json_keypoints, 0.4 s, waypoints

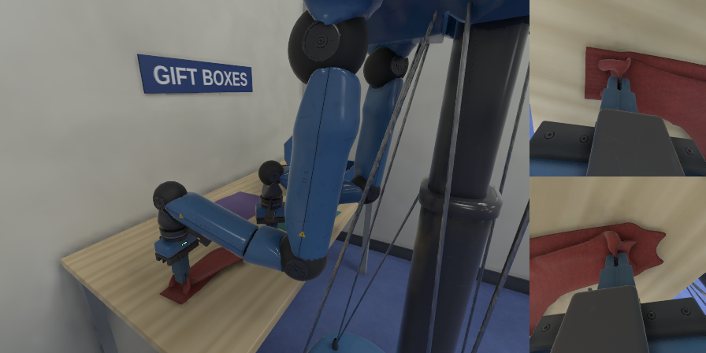R 313 39 36, 2 2 -100, -75 -66 -3, 3. L 418 300 36, 3 1 -100, 10 -99 0, 3. Base. Camera -75 598 471, 56 -77 -31, -82 -58 -4
{"right": {"points": [310.5, 36.9, 156.1, 321.8, 46.7, 36.5, 304.3, 31.3, 35.8]}, "left": {"points": [414.5, 299.5, 155.6, 419.6, 288.6, 35.7, 417.2, 311.9, 35.7]}, "base": [0.0, 0.0, 0.000]}

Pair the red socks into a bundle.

{"right": {"points": [317.7, 44.6, 141.4, 326.4, 53.0, 21.4, 309.0, 37.7, 21.3]}, "left": {"points": [415.5, 291.9, 140.5, 417.9, 280.9, 20.5, 415.6, 303.2, 20.6]}, "base": [0.4, 0.1, 0.000]}
